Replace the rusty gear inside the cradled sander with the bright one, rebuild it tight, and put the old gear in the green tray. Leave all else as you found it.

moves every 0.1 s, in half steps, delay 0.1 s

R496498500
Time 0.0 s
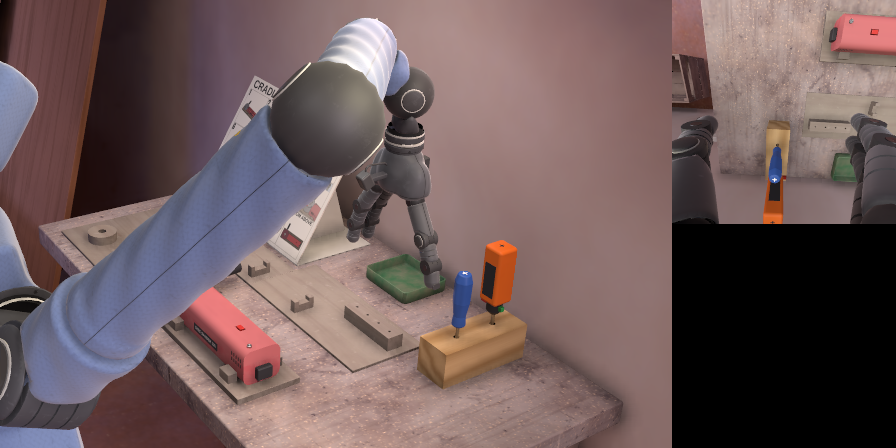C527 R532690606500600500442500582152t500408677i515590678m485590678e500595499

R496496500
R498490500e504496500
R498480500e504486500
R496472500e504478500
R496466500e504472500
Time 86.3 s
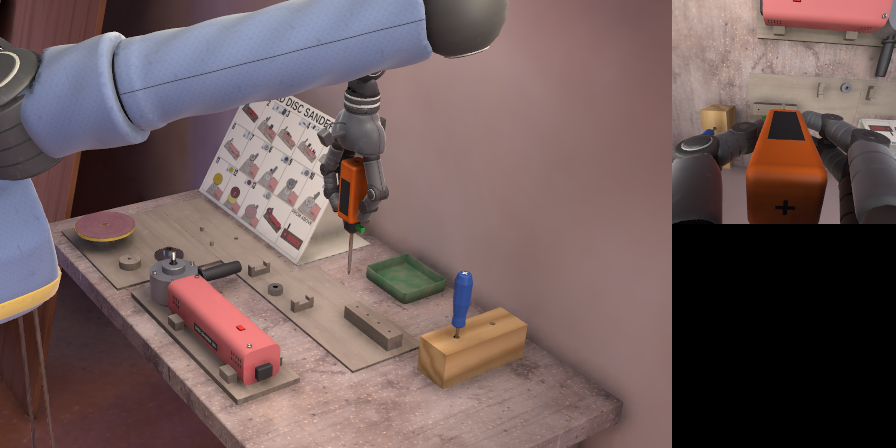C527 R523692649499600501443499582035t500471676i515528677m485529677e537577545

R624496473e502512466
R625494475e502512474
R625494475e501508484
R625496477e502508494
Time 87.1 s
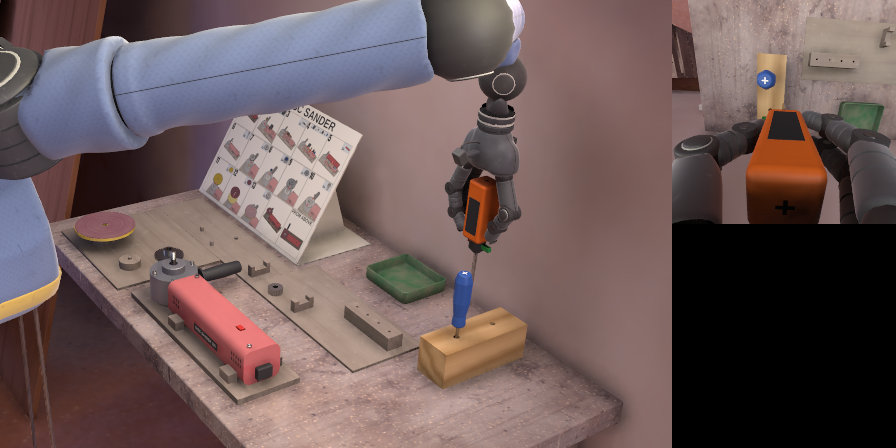C527 R576696638498600501443498582035t500471676i515528677m485529677e538582540

R534546498e509530519
R508530501e505518510
R498508502
R496494502
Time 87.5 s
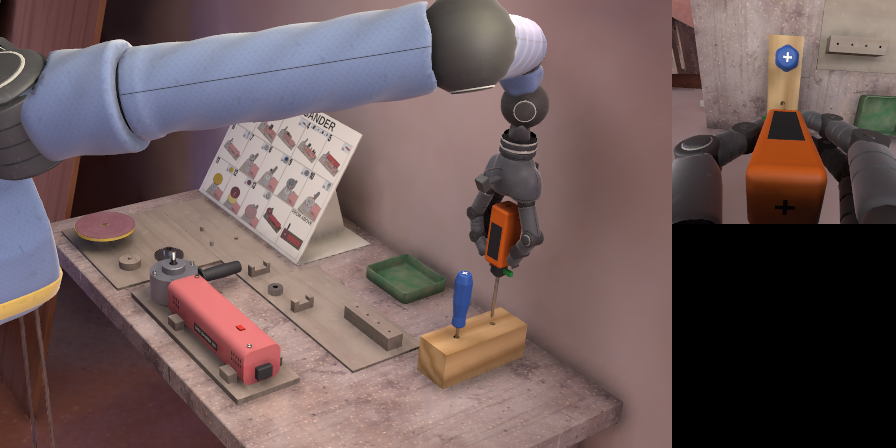C527 R581704637499600501443499582035t500471676i515528677m485529677e539585541

R496494502502500498500
R496496502
hold
R498500502
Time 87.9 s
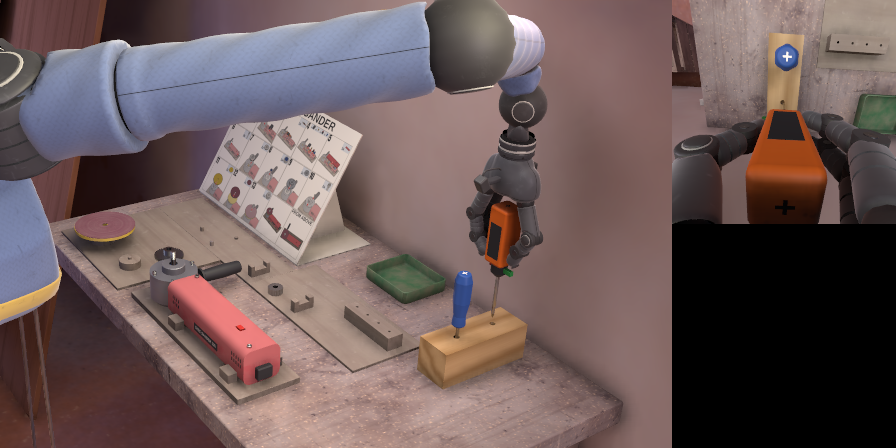C527 R581704638500600501443499582035t500471676i515528677m485529677e539585541

R500506500
R500510500
R498510498
R496516498
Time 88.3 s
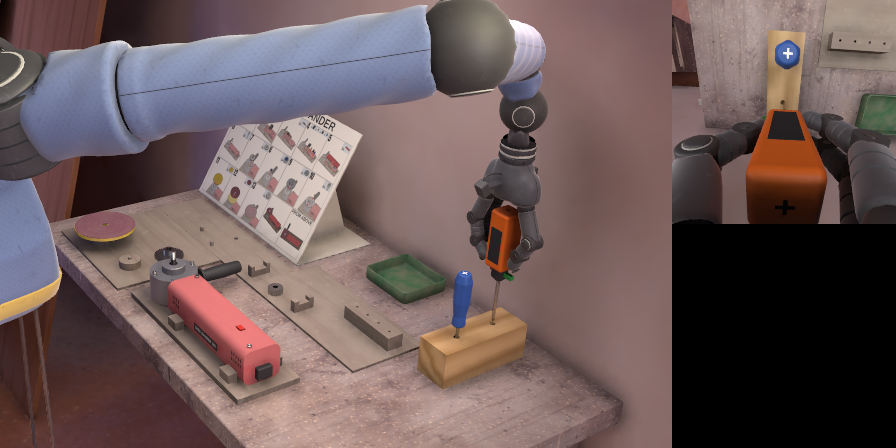C527 R581707638499600501443499582035t500471676i515528677m485529677e539587541

R496524500
R498538500
R498552500
R496554500e507528518
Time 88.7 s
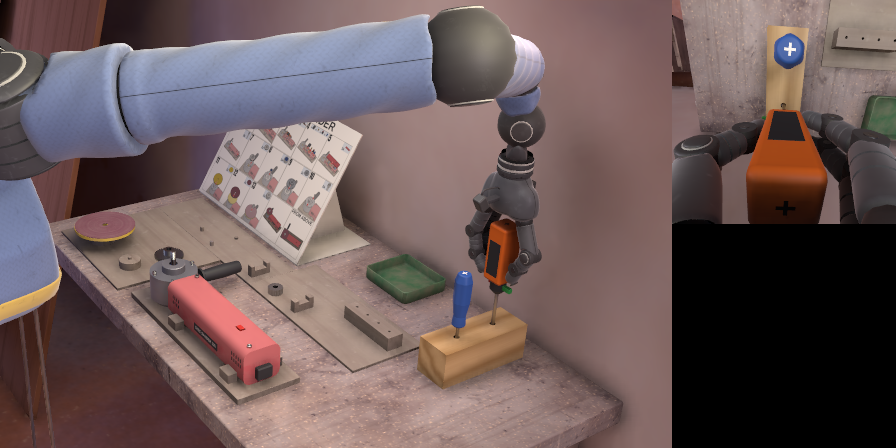C527 R582715638499600501443499582035t500471676i515528677m485529678e540591543

R496548500t500526491i500477493m500478493
R496526500t500512496i500490497m500490497
R496508498t500499500i500501500m500501500
R496498500t500498500i500502500m500502500
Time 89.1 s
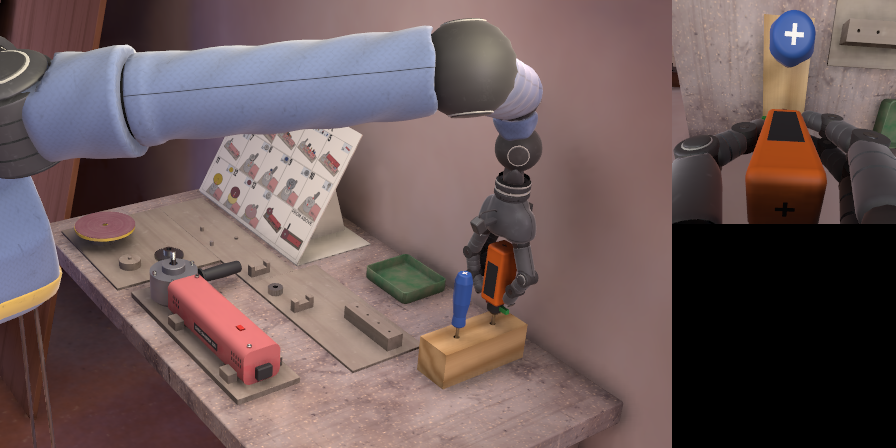C527 R581723638500600501443499582037t500469676i515529678m485529678e541594544

Rt500498500i500503500m500503500
Rt500497500i500503500m500503500
Rt500497500i500503500m500503500
hold
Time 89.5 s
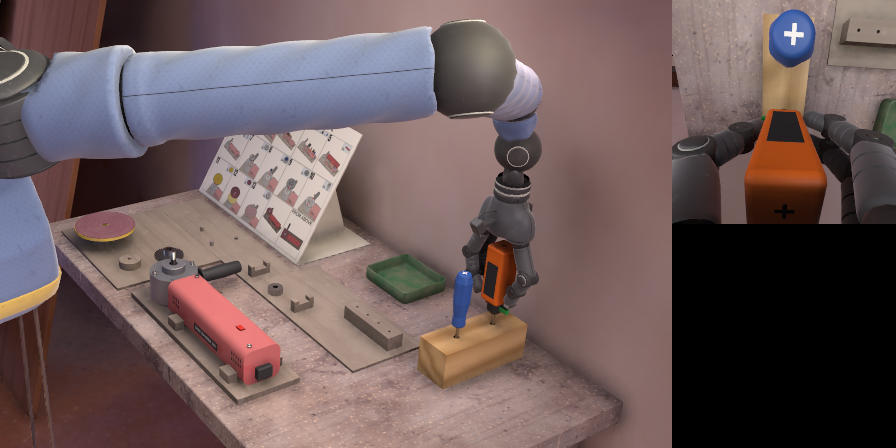C527 R581723638500600501443499582043t500466676i515532678m485532678e541594544

Rt500498500i500502500m500502500
Ri500502500m500502500
hold
Rt500499500
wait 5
R498494500
hold
hold
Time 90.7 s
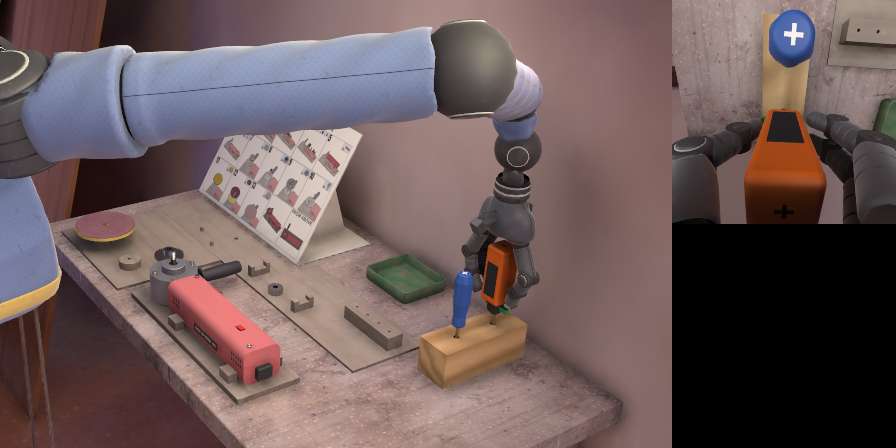C527 R581723638500600501443499582049t500463676i515535678m485535678e541594544

hold
Rt500498501i500502501m500501501
Rt500489504i500511503m500511503
Rt500470506i500530505m500528505
Rt500457502i500539502m500545501
Rt500458497i500538498m500543497
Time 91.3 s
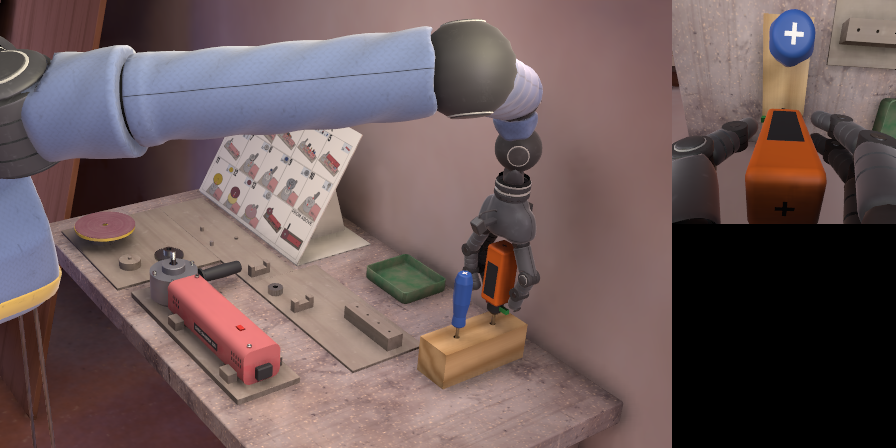C527 R582723638500600501443499582088t500443682i515555683m485554683e541594544

Rt500474495i500527496m500528495
Rt500487496i500517496
Rt500495498i500508498
hold
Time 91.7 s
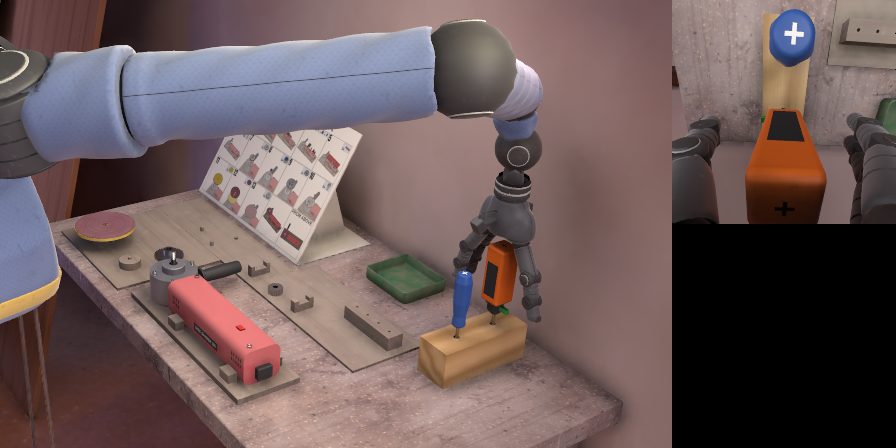C527 R582723638500600501443499582152t500409677i515589679m485589679e541594544

R496490498t500505500i500495500m500495500
R496472498t500512500i500488500m500489500
R496450500m500489500
R496426500t500509499i500490499m500490499
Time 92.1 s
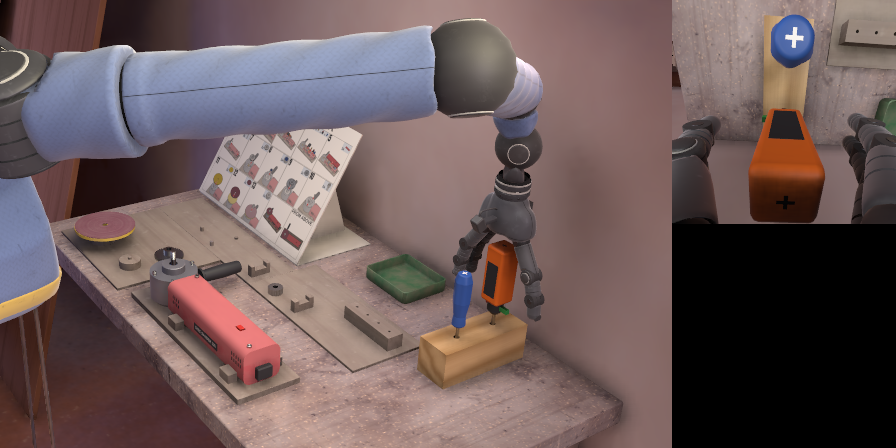C527 R581719638500600502443498582142t500417677i515581679m485581679e540592542

R498406500t500507499i500490499m500490499e492462499
R498392500t500507500i500489500m500489500e488448501
R482392505t500506500i500488500m500488500
R443416514t500507500i500488500m500488500
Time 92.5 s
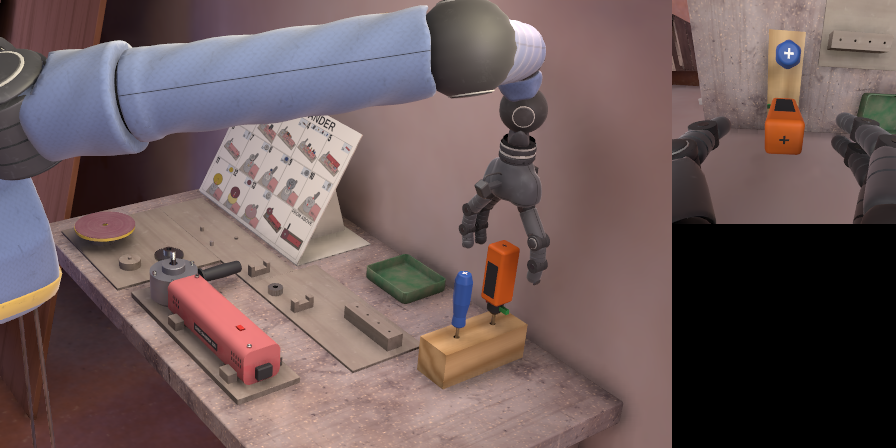C527 R581700638500600502443498582120t500426677i515569678m485568678e538582539

R402446525t500507500i500488500m500488500
R380474531t500508500i500488500m500488500e496486506
R372490533t500508500i500488500m500488500
R368498533t500509500i500488496m500488496
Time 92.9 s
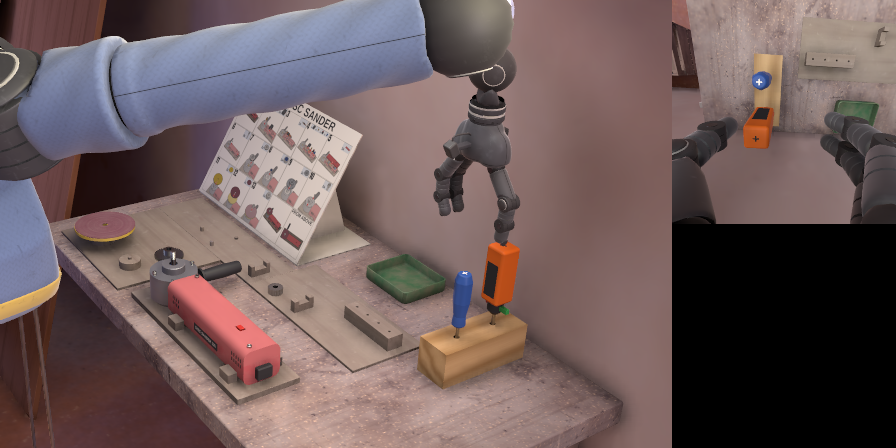C527 R561690642501600502443499582096t500435677i515554678m485554678e537578539

R368498533498500502500t500509500i500488490m500488490e502498526
R368498533t500510500i500487484m500487484e500492534
R366498536t500510500i500489486m500489486e501494538
R366500534t500511494i500496493m500497493e501496544
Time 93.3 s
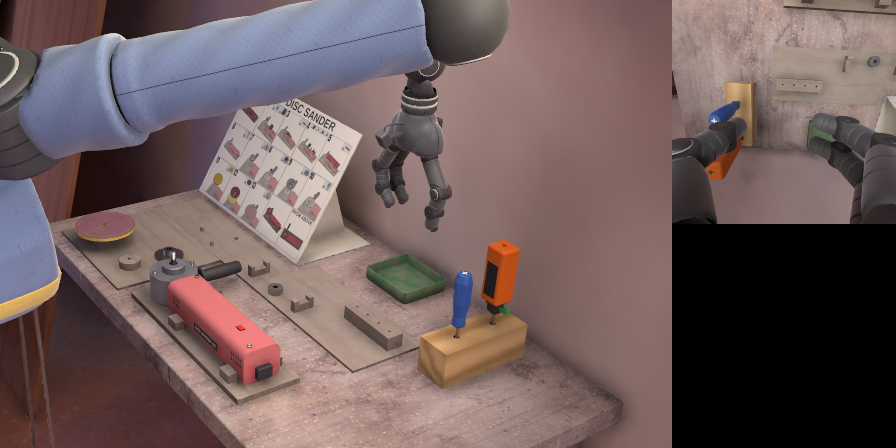C527 R534690649501600501443500582067t500446677i515536665m485536665e536576545

R368500533t500512488i500497497m500497497e500496550
R368500533t500512484e498494558
R368502533t500511489i500501500m500501500e497496564
R368502533500500502500t500503500i500498499m500498499e495496573
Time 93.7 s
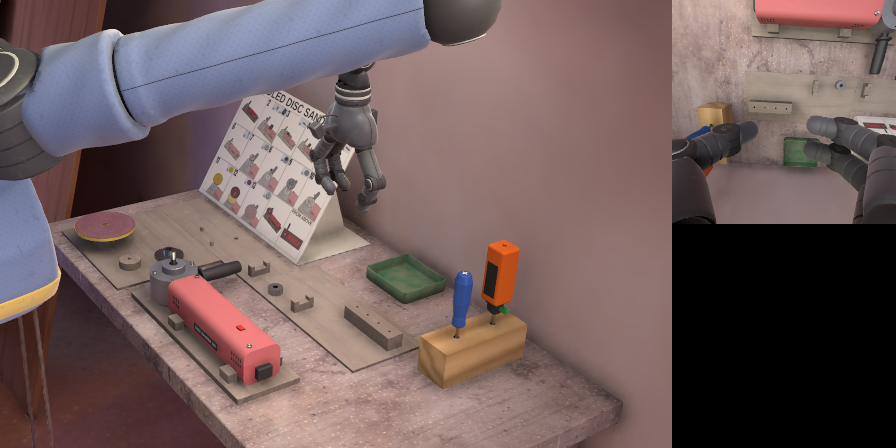C527 R510690654501600501443500582049t500461666i515533660m485533660e536574554

R368506533t500498502i500499500m500499500e494500579
R368510533t500500497e488498589
R370516533t500503495e485502595
R370522533t500503497i500497499m500497499e483508599
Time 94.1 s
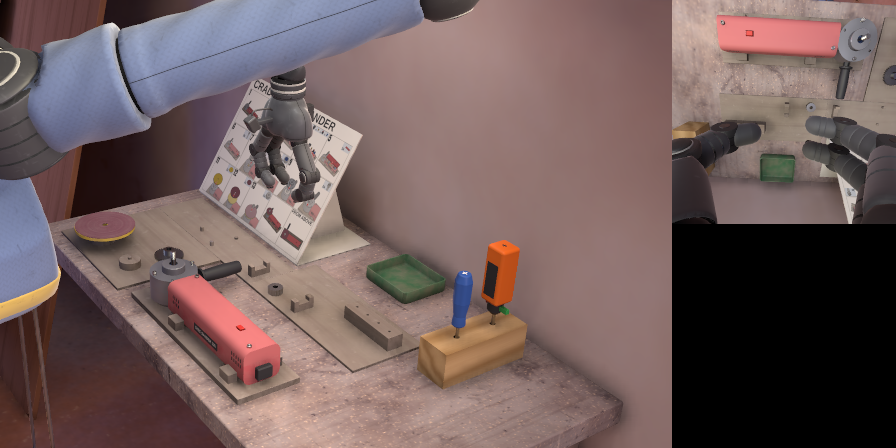C527 R480692662501600500443500582045t500464661i515532660m485532660e532571578

R372530531t500498500i500500499m500500499
R376540531t500501499i500501500m500501500
R382552528t500501499
R392568526e466546613
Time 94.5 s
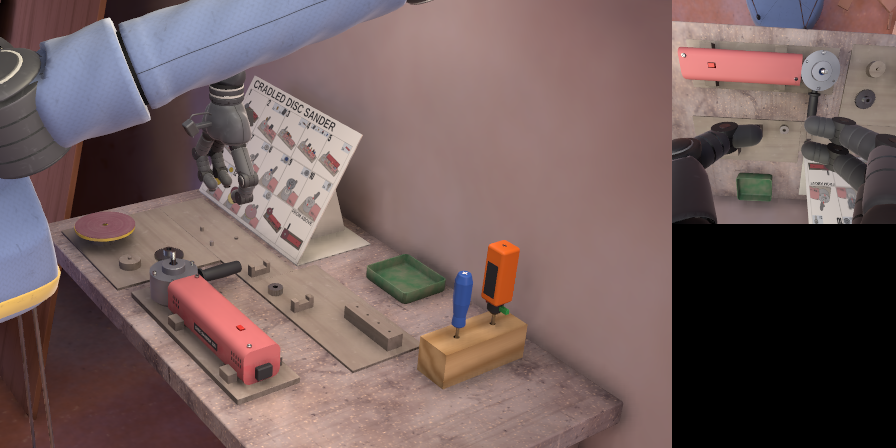C527 R454699668501600500443500582043t500465659i515531660m485531660e525576603

R407582523
R431592517
R451594510
R474578504
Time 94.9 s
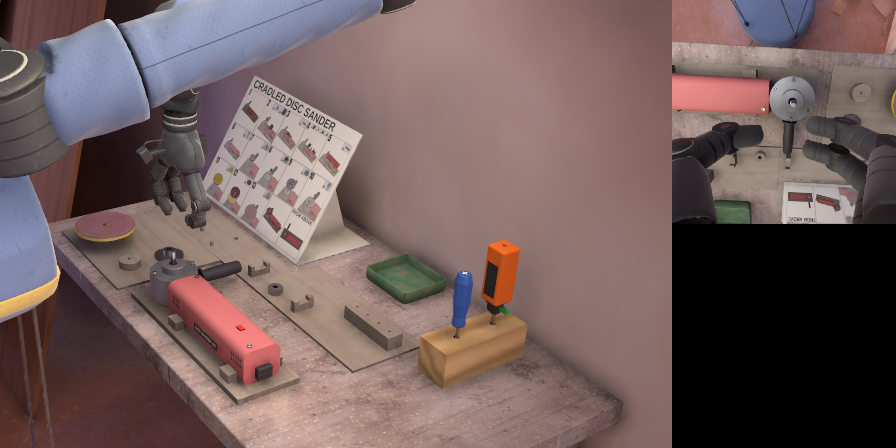C527 R436718672500600500443500582043t500467658i515532660m485532660e519590623

R490554501e497544516
R496524498e500518504
R496506498e502506498
Re504504496
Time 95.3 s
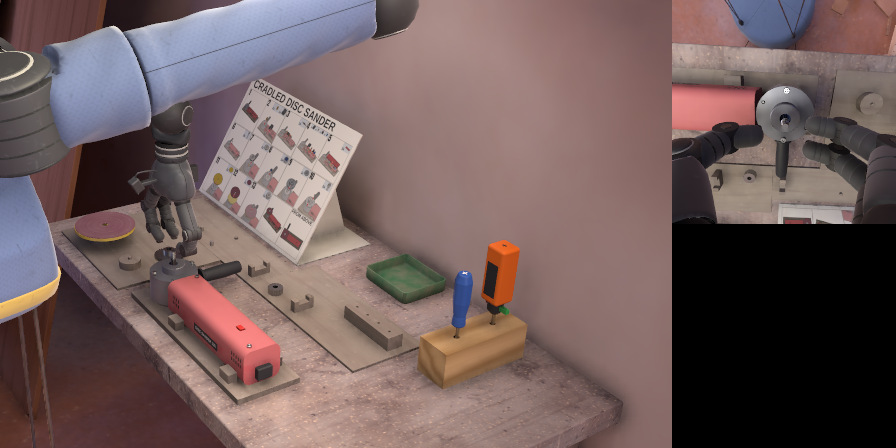C527 R435728673500600500443500582043t500467658i515532660m485532660e518595626

hold
hold
hold
R498498500
R498498500
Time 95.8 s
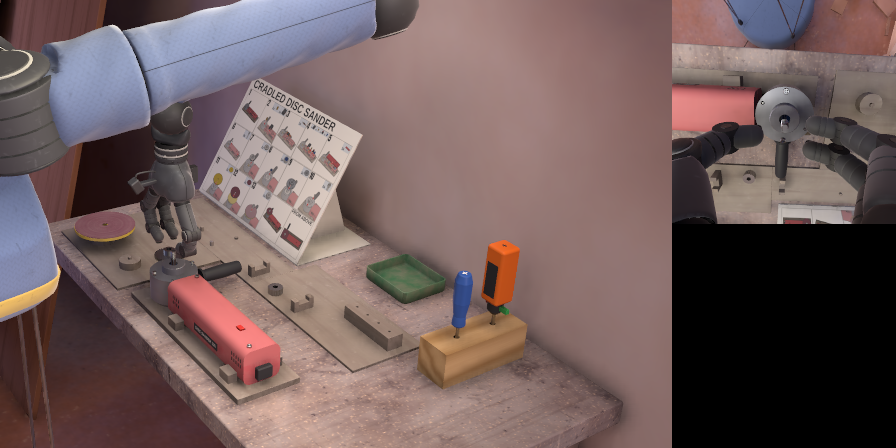C527 R434728673500600500443500582043t500467658i515532660m485532660e519595625

hold
hold
R496526500500498498500
R496552500
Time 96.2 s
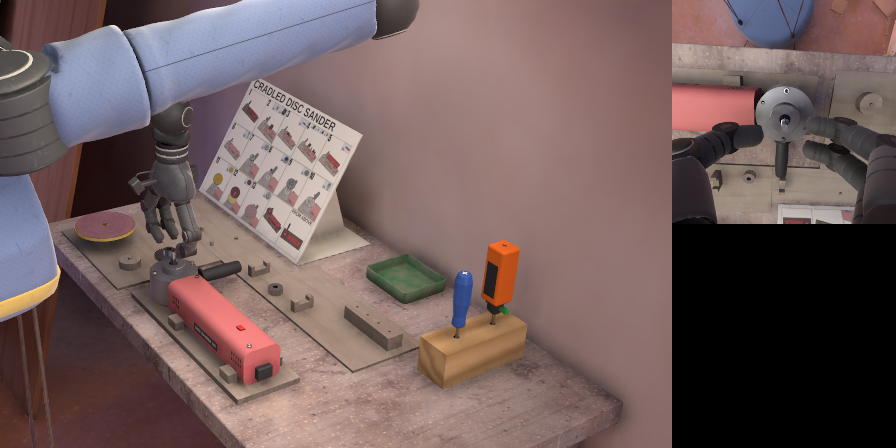C527 R435730673500600501443500582043t500467658i515532660m485532660e519597626

R496558500
R498548500
R498528500
hold
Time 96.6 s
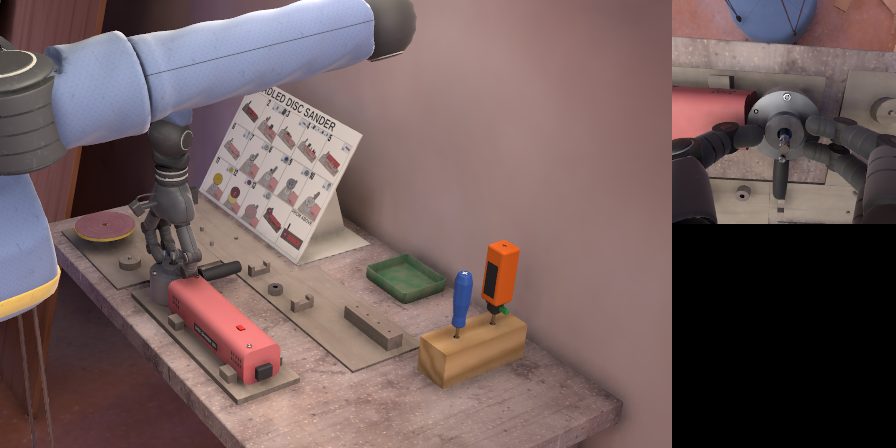C527 R435740673500600500442500582042t500467658i515532660m485532660e518605628

Rt500504501i500496500m500496500
R496500498500500500500t500500501i500495500m500495500
Rt500500501i500495500m500495500
Ri500499500m500495500
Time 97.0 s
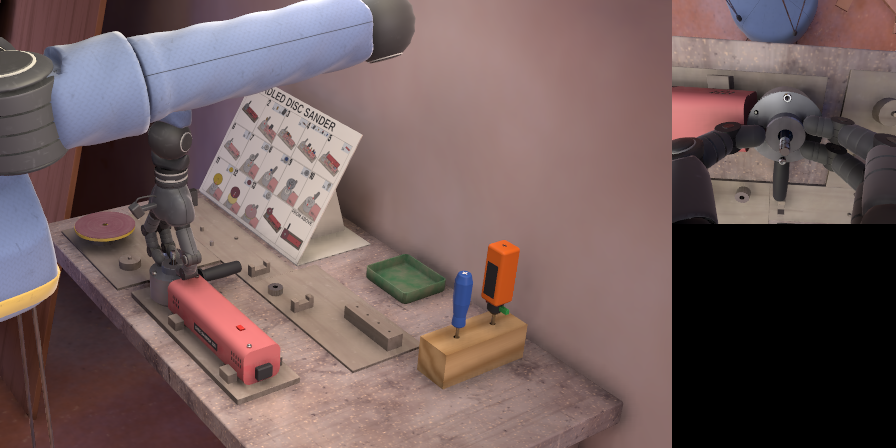C527 R434740673501600500442501582037t500469658i515529660m485528660e518605628

R498500500m500499500
Rt500505499i500496499m500497499
Rt500510497i500492497m500494497
Rt500512495i500490496m500491496
hold
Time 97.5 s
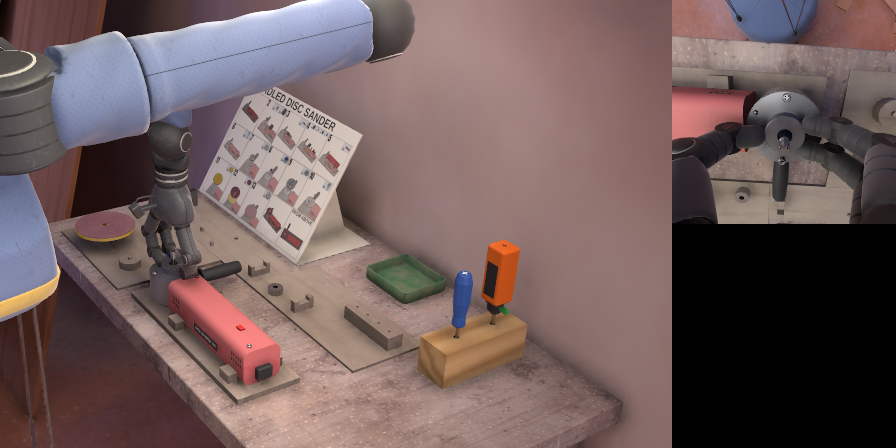C527 R434740673500600500442500582035t500470658i515528660m485527660e518605628

Rt500512496i500489496m500490496
hold
hold
R496484500
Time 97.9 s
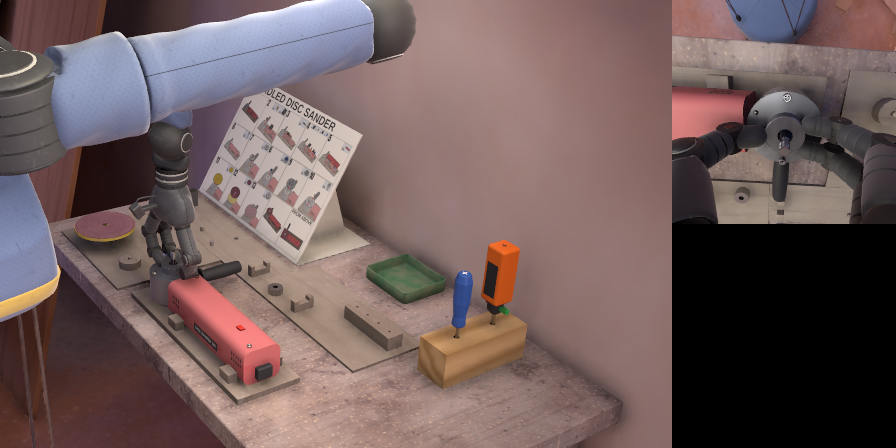C527 R434740673500600500442500582034t500470658i515528660m485527660e518605628

R496468500
R496456500e499464492
R496452500t500508497i500492497m500492497
R498446500500498500500t500507497m500493497
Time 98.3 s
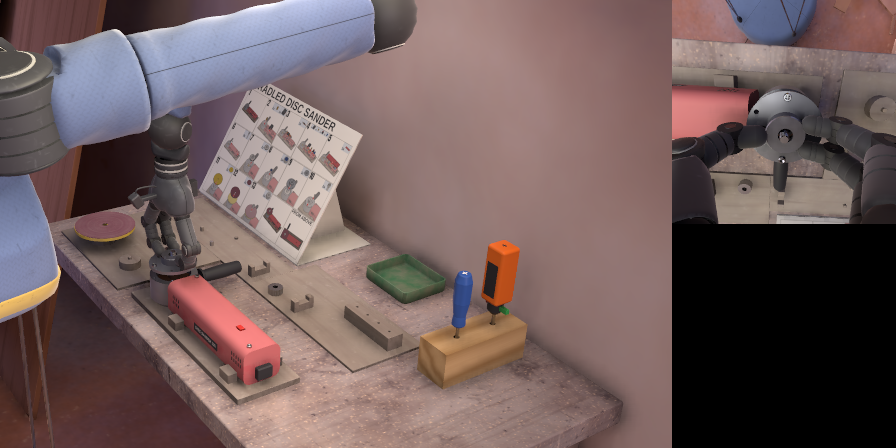C527 R434732673500600500442500582034t500471658i515528660m485527660e518599627

R494442504500494500500t500509497i500491497m500492497
R476440530500476500500t500510496i500490496m500491496
R452444556498458500500t500511496i500489496m500490496e457454547
R437462577498444498500e443464570
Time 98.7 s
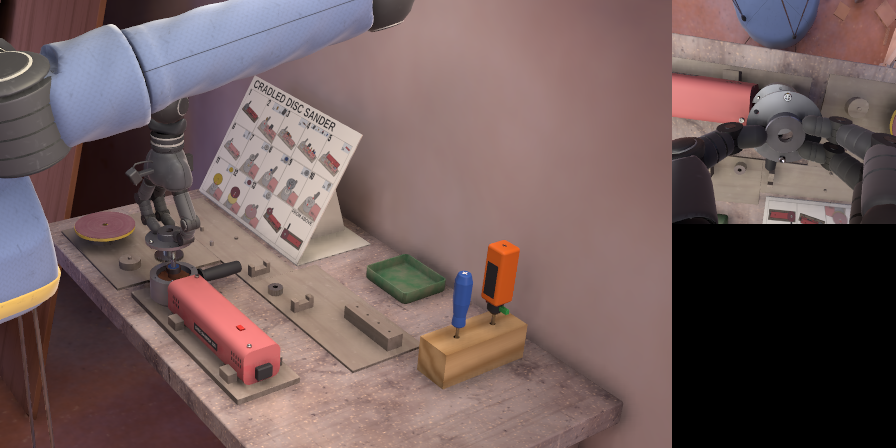C527 R430721678500600500429500571034t500471658i515528660m485527660e514590631

R432486583498436498500e437486579
R434504581500434500500e437498575
R437516575500434502500e439504569
R445538566502434502500e440518564
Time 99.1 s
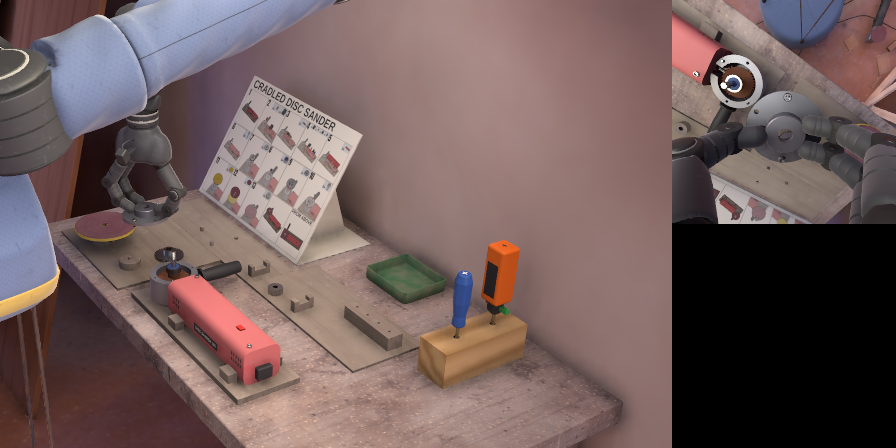C527 R416721695500600499405501530034t500471658i515528660m485527660e499587647

R452562556502434500500
R465588541502438500500
R478602526502444500500
R489598511502462500500e478564530
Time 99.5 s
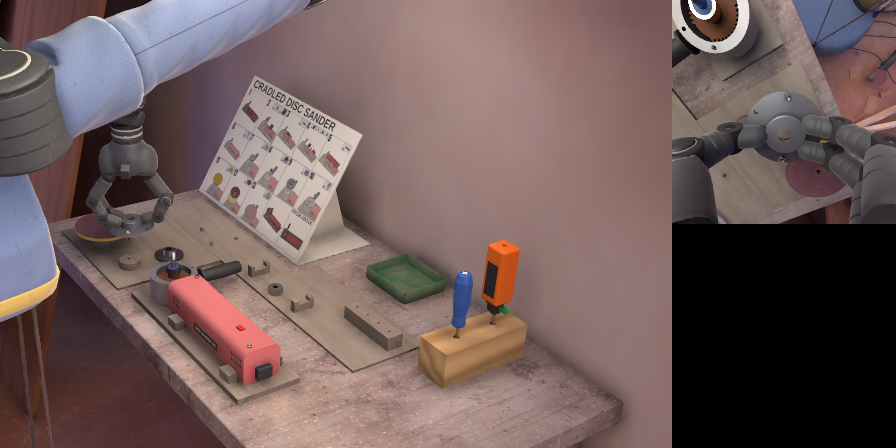C527 R408738705501600499401500485034t500471658i515528660m485527660e488597659

R496578502502480500500e489552517
R498552498e500540506
R500530496t500508497i500491497m500492497e506526500
R498512498t500503499i500497499m500497499
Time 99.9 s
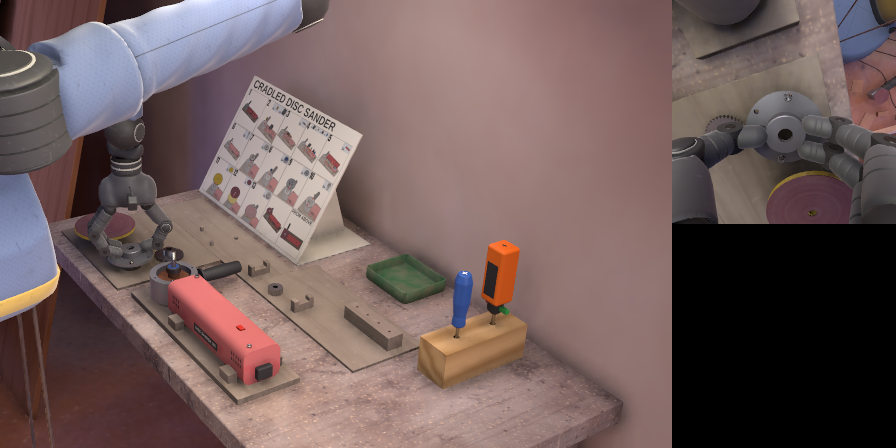C527 R408751705501600500403501476034t500471658i515528660m485526660e486605662

Rt500499500i500501500m500501500
R498502498500500500500t500498500i500503500m500503500
Rt500497500i500504500m500504500
Rt500497500i500504500m500504500
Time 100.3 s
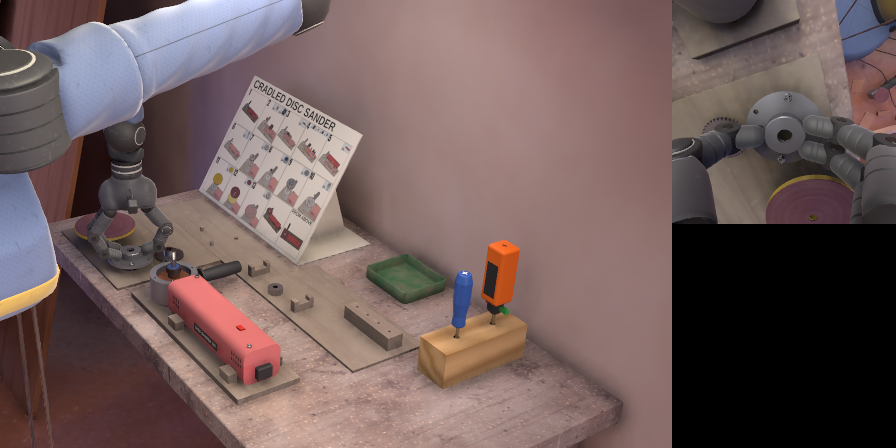C527 R408751705500600500403500476038t500468658i515529660m485528660e487606662

Rm500504501
Rt500499500i500503501m500504501
Ri500503501
Rm500503501
Rm500503501
Ri500503502
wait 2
R498474500t500506501i500496501m500496501
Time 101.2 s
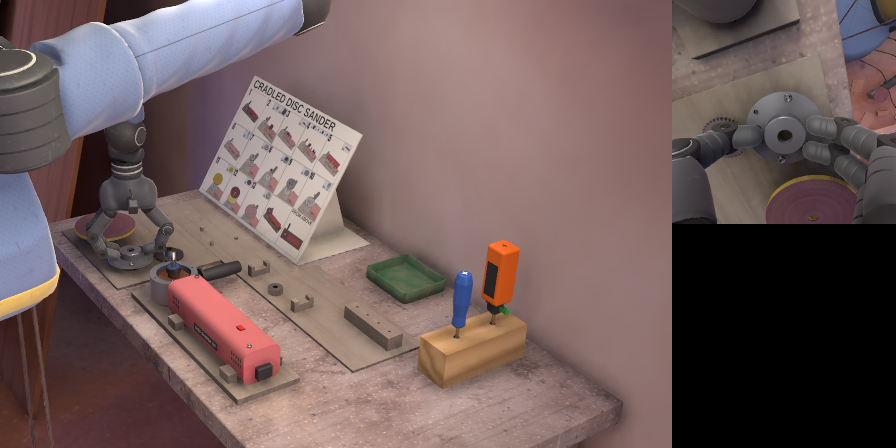C527 R408751705500600500403500476044t500466658i515533660m485532660e487606662

R498446498i500495500
R503416492500504498500t500505500i500494499m500495500e513442481
R513400481500508500500t500503500i500495499m500495499e520428469
R531402460500510500500t500500499i500498499m500498499
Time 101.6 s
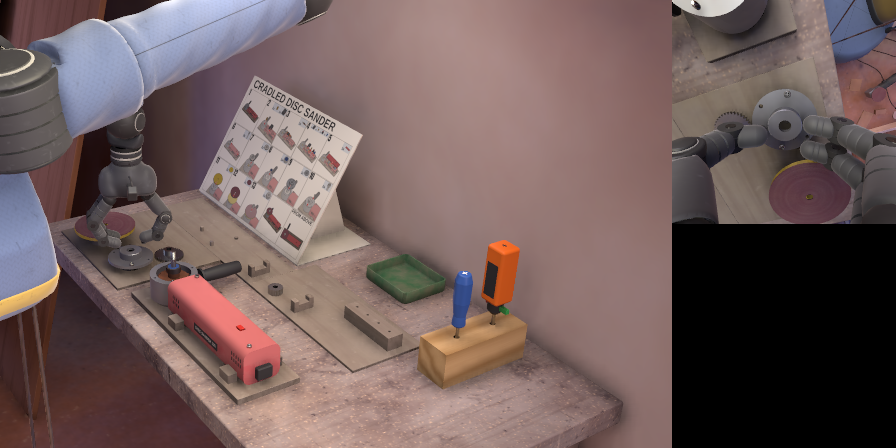C527 R409739704501600500403501478034t500471659i515528660m485528660e489594658

R549420434498510500500t500501500i500497500m500497500
R566450417498510500500t500500499i500498499m500498499e570462419
R576478408498512500500t500504498i500495498m500495498e574478413
R574496409498510500500t500501500i500499500m500499500e572494413
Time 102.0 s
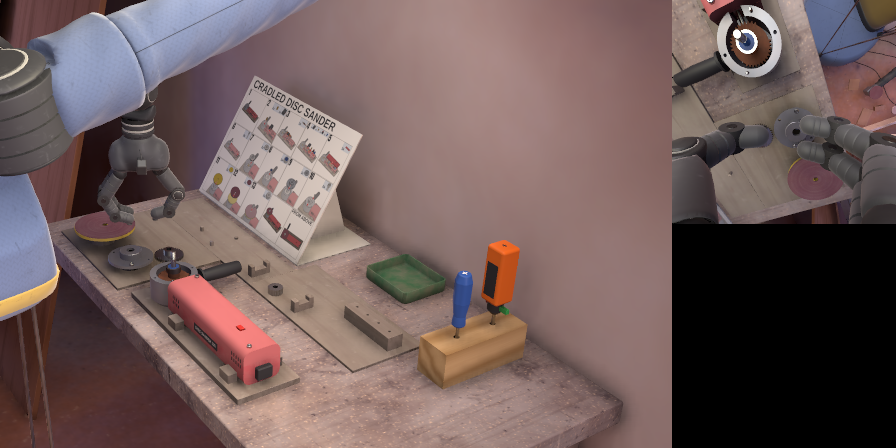C527 R420724690500600501401500485030t500473658i515525659m485525660e504585641

R564504417498508500500t500503500i500498500m500498500e564502419
R548510436498506500500t500499501i500502501m500502501e548508438
R531514458498504498500
R513510479t500499501
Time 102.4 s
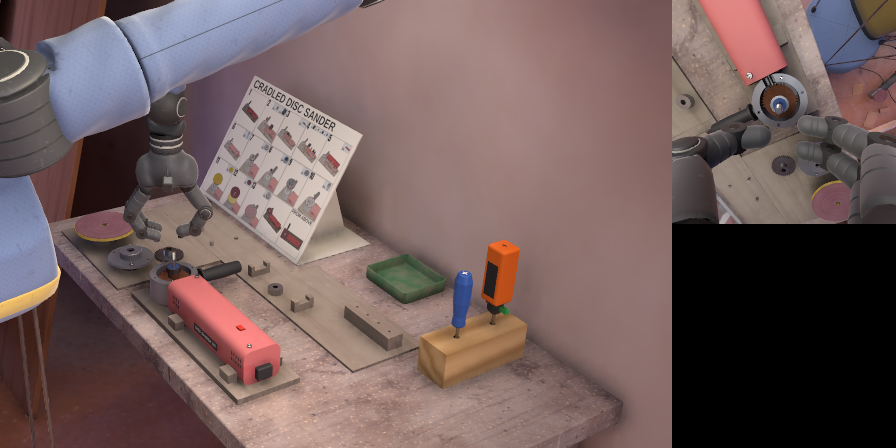C527 R434726675500600500400500490027t500474658i515524659m485524659e514586629

Ri500501501
hold
R498498500
R498502498
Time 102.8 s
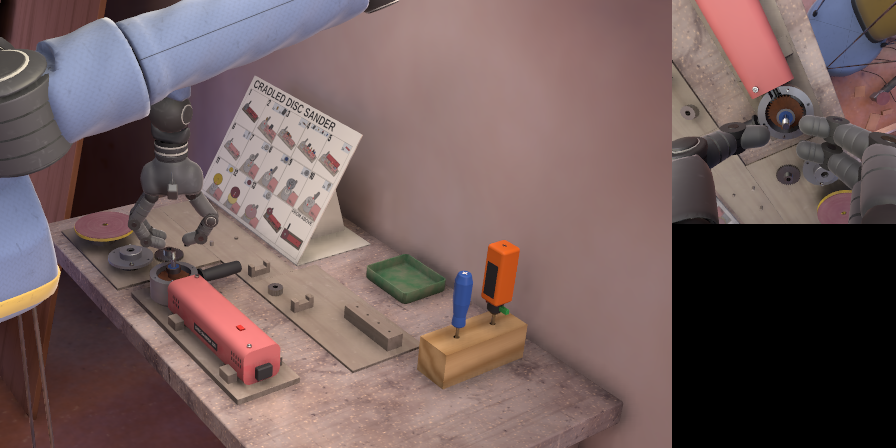C527 R435727673500600500400500491029t500474659i515525660m485525660e514586628

R498514498
R498530500
R498546500
R496554500
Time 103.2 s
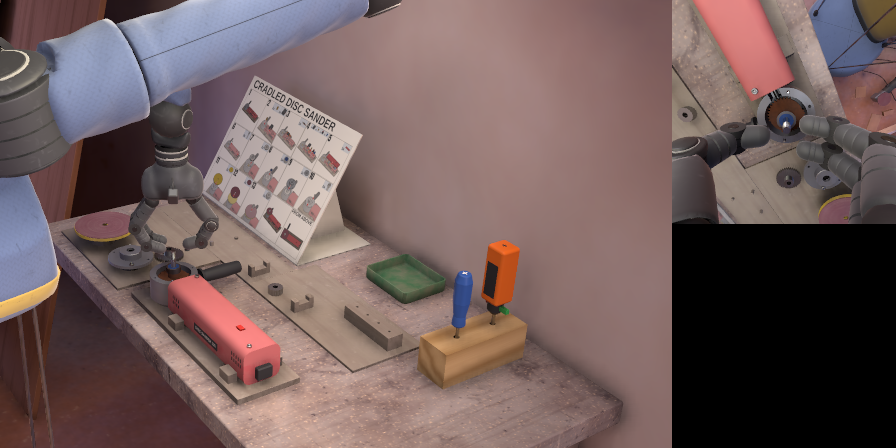C527 R435732673501600500400500491029t500474659i515525660m485525660e515591630

R496544500e503538508
R496530498e502524504
R496514498502500500500e504514498
R496504498
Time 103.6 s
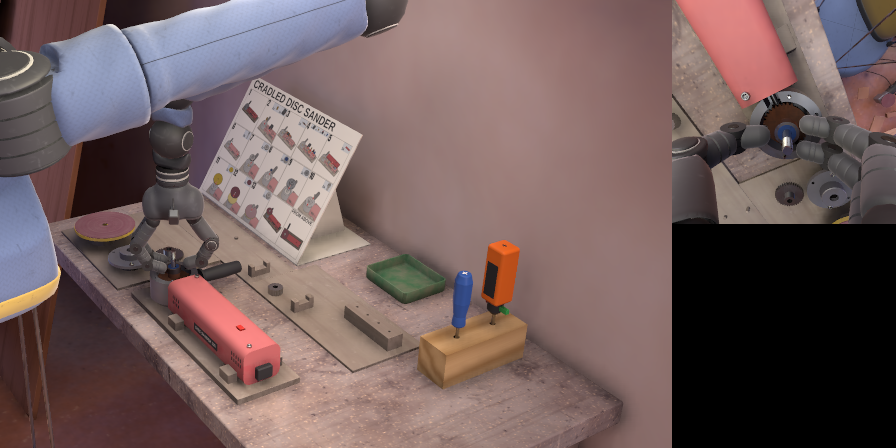C527 R435741673500600500400500491029t500474659i515525660m485525660e515597632

hold
Rt500505500i500496500m500496501
R498498502i500495500
Rt500505500i500495500m500495500
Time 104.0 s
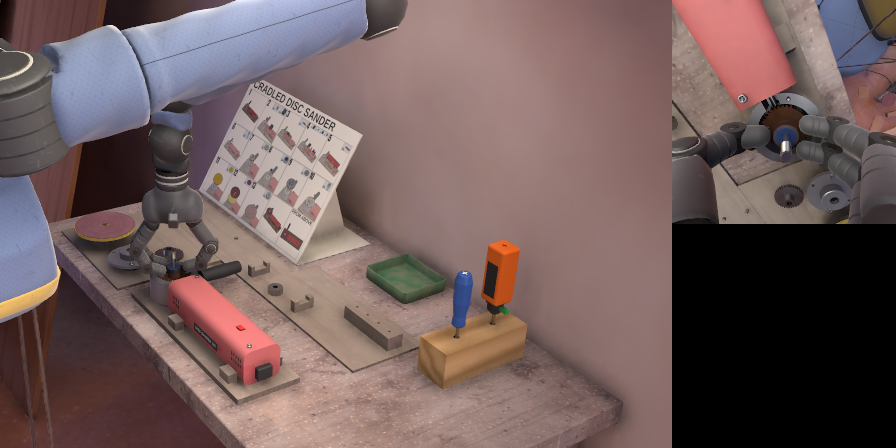C527 R435741673500600500400500491025t500476659i515523660m485523660e515597631

Rt500503500i500495500m500495500
Rt500498500i500499500m500495500
Rm500495500
Rt500501499i500498499m500500499
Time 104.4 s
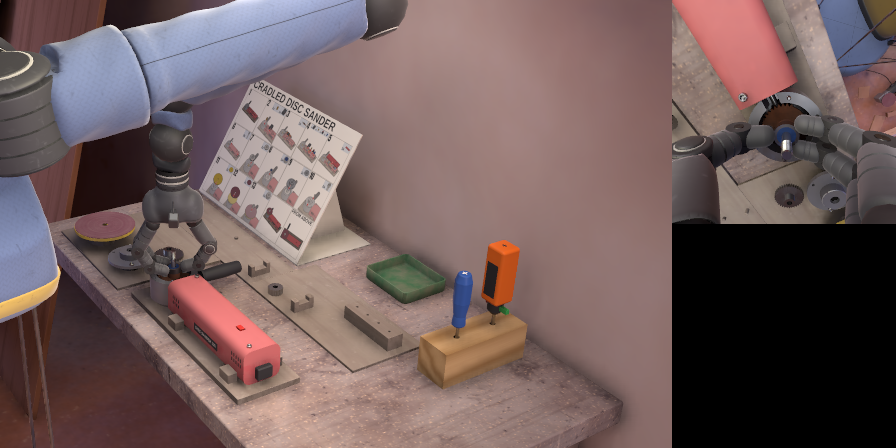C527 R435741673500600500400500491019t500477659i515520661m485518661e515597631

Rt500504498i500497498m500499498
Rt500503499
Rt500502499m500498499
Rt500502499
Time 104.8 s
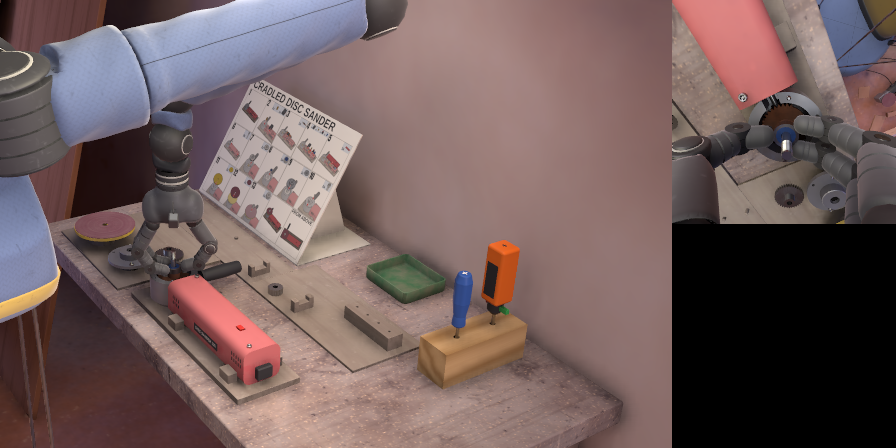C527 R435741673500600500400500491018t500478658i515519660m485518660e515597631

Rt500503499i500497499m500497499
hold
R498494500i500496499
R498476500
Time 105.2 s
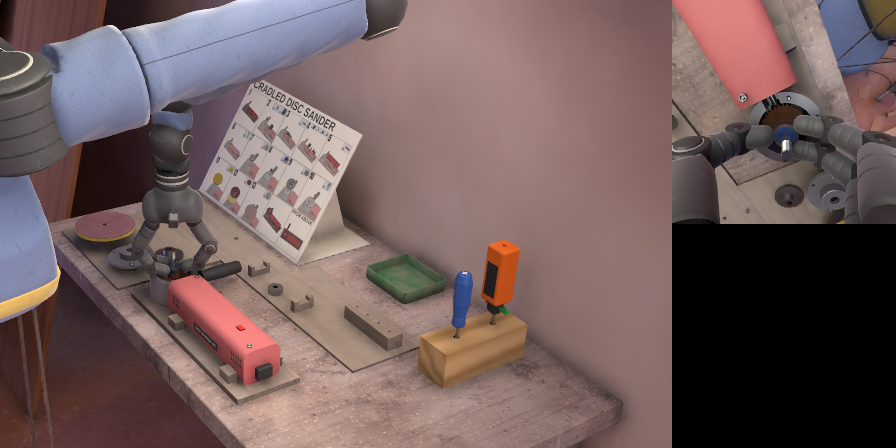C527 R435741673500600500400500491017t500478658i515519660m485518659e515597631

R498456500
R498438500t500503498
R500430504t500504498i500496498m500497499e502446478
R518432531i500495498e502444476
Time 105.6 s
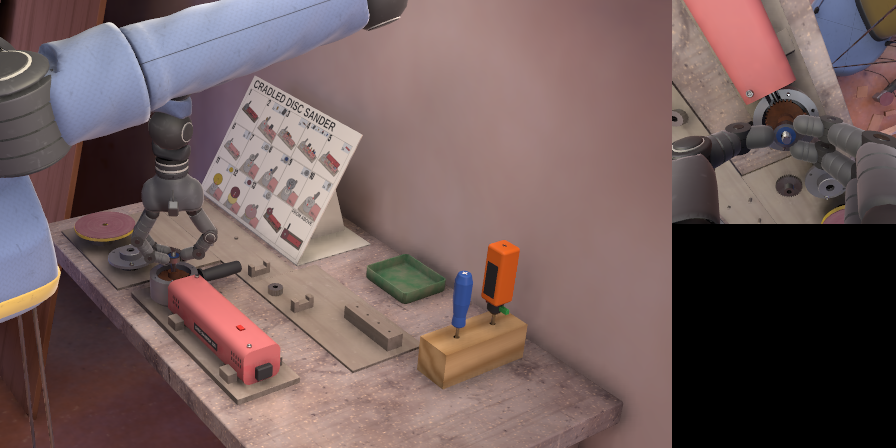C527 R435731673500600500400500491017t500479658i515519660m485518660e515588628

R542442561t500504498m500496499e502454478
R562464588e503476486
R569486599e498494500
R572504603e495510512
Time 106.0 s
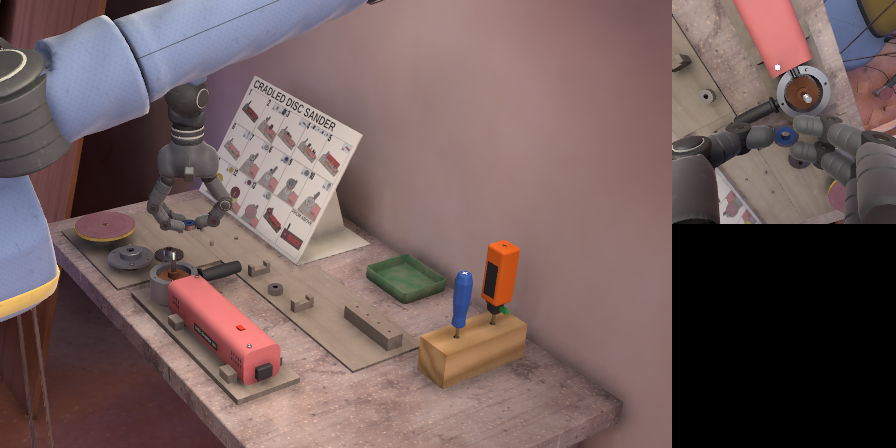C527 R445722687500600500400500491016t500479658i515519660m485517660e515582626

R571514601e491518521
R562544588e492540529
R549576571e493566537
R531604546e495582536
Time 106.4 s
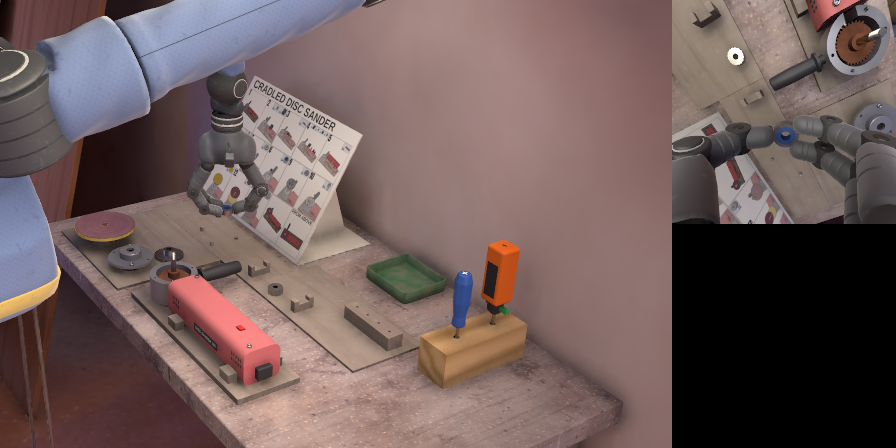C527 R459728707500600499400499491016t500479658i515519660m485517660e512589632

R520614527e494586532
R505604510e496580524
R500584502e497564516
R496556498e499544508
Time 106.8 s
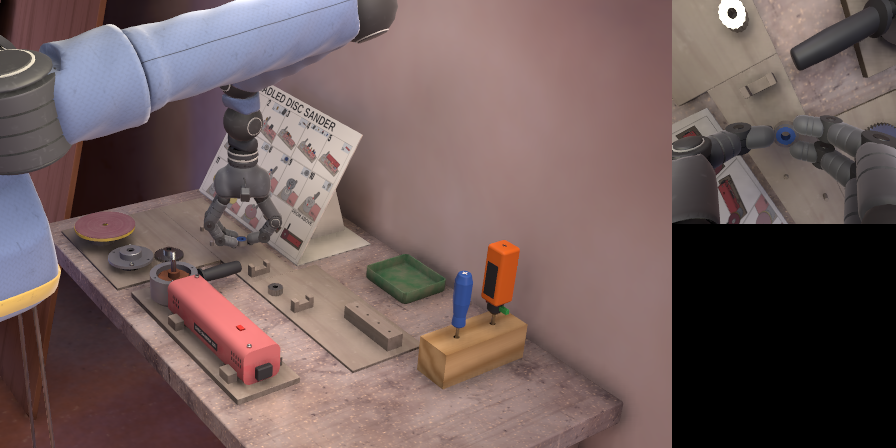C527 R463750713500600499400500491016t500479658i515519660m485517660e511604638

R496532496t500503499i500497499m500498499e498526504
R496514496t500501500i500499500m500499500
Rt500499500i500501500m500501500
R496500500t500498500i500502500m500502500
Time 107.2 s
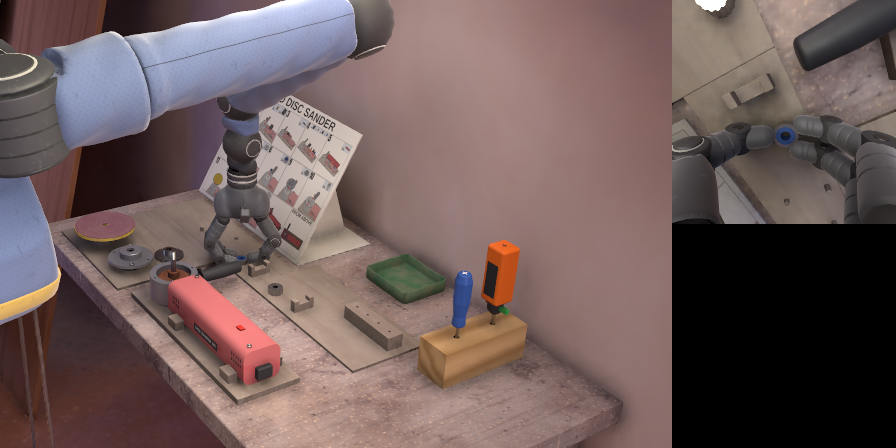C527 R463757713500600500400500491017t500478659i515519660m485517660e511607638

Rt500497500i500504500m500504500
Rt500496500i500504500m500504500
Ri500504500m500504500
Rt500497500m500503501
